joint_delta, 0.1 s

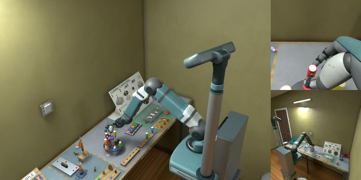R joints -4 50 102 -18 43, 699 83 123, 24 43 -87, 88 -48 0, 16, tips 15 25 125, 15 69 125, 7 43 74. Torso joints 718. Base. Camera -366 1064 1317, 54 -67 -51, -79 -61 -4

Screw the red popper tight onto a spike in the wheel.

R500500500500500498t500503500i500500500m500500500 B500500500
